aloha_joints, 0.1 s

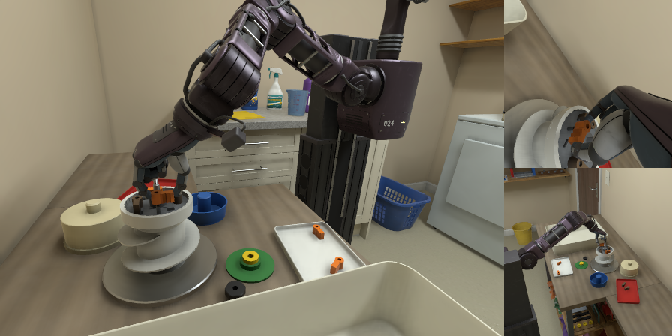R joints -11 118 -32 74 89 -66 80, 253 -686 961, -30 4 -95, -14 -99 1, 18, tips 12 18 104, 13 59 105, 6 38 52, -9 36 47, -18 35 43. Torso joints 607. Base. Camera 645 -721 1139, -85 41 -34, 42 91 4
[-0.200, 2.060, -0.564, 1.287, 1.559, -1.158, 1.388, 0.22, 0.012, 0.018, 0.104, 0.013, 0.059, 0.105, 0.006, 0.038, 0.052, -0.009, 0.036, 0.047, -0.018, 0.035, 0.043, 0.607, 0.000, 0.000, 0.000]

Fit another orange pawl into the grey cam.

[-0.211, 2.045, -0.563, 1.299, 1.537, -1.142, 1.416, 0.03, 0.014, 0.028, 0.102, 0.014, 0.050, 0.103, 0.006, 0.038, 0.052, -0.009, 0.035, 0.047, -0.018, 0.035, 0.043, 0.607, 0.000, 0.000, 0.000]
